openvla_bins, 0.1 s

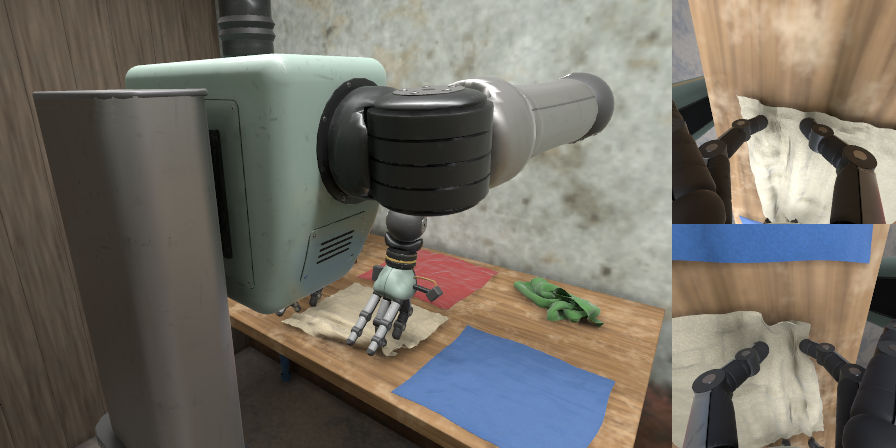R 109 223 847, -11 98 18, -64 7 -76, 31, tips 0 -25 145, 23 100 132, 0 24 147, -23 101 131. L -70 183 979, -10 98 19, 64 -8 76, 33, tips 0 26 145, 23 -103 129, 0 -25 147, -23 -103 129. Base. Camera 520, -2 -95 -32

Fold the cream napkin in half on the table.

128 125 127 132 129 125 103 128 126 128 128 128 128 128 130 128 128 128 128 129 124 127 133 129 124 107 128 130 128 128 128 128 128 126 128 128 128 128 128 128 128
